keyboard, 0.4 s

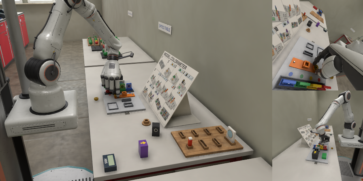R -124 552 1235, -1 100 0, -4 0 -100, 1, tips 7 50 177, 35 80 179, 9 63 100, -14 59 89, -31 58 80. Base. Camera 592, 0 40 92, 100 1 0

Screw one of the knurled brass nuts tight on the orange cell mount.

> x1 thumb -2 -2 -1 index 0 3 0
